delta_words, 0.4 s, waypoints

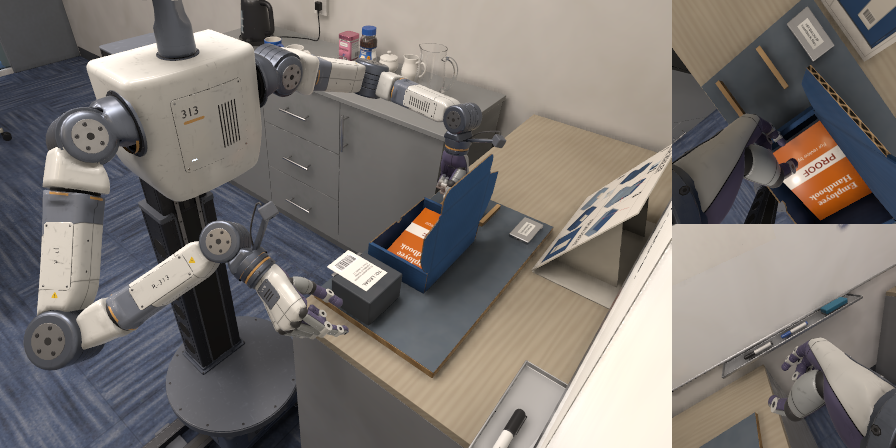R 8 606 509, 84 53 12, 14 0 -99, 27, tips 15 18 124, 16 76 125, 6 43 74, -10 40 66, -21 39 59. L 291 726 978, -42 68 -60, -48 -73 -49, 11, tips 21 -35 123, 15 -77 126, 7 -45 65, -10 -42 57, -22 -42 51. Camera 1663, 1 63 78, 100 -1 0

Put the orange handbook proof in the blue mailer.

R right 0 close 1t500500500i500500500m501500500r500500500l499500500 L right 31 up 31 away 35 cw 8 tipright 5 open 41t494531501i501482499m500501509r500501505l501502506
